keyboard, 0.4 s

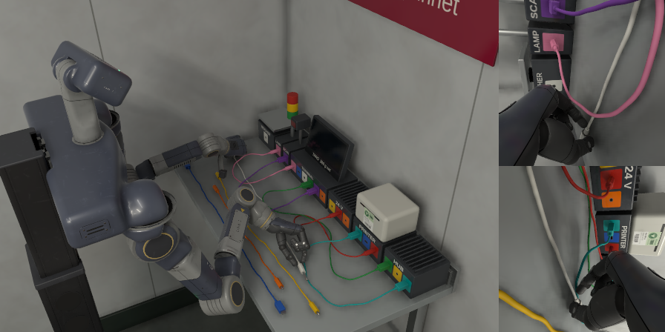R 92 1077 1069, 26 71 -66, 94 -2 35, 5, tips 15 32 124, 16 60 125, 7 44 75, -10 40 66, -21 39 60. L -109 1078 1629, -20 71 68, -95 2 -30, 5, tips 15 -32 124, 16 -61 125, 6 -44 74, -9 -40 66, -22 -39 59. Base. Camera 1091, -3 57 82, 100 5 0

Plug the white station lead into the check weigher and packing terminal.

R> s1 x2 thumb 0 4 0 index 0 -3 1 L> w1 x3 thumb 0 -4 0 index 0 3 -1
